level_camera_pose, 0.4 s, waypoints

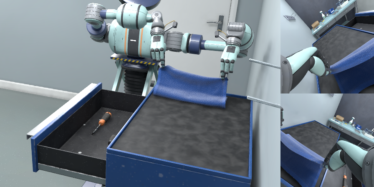R 129 485 1556, 20 98 -5, -20 -1 -98, 0, tips 17 37 124, 18 53 125, 7 45 63, -10 43 55. L 390 491 1451, 1 100 -1, 35 1 94, 0, tips 16 -39 124, 17 -55 126, 7 -45 63, -10 -43 56. Camera 779, 2 38 93, 100 -6 0
R532621639520598495480499402000t500500500i500500500m500500500r500500500 L597623613501600499535501594000t500500500i500500500m500500500r500500500

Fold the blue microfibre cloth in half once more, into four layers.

R534629645520598496480500402000t500516494i501486494r500499501 L599630619500600499535501594000t501485494i502515494m500500501r500501500
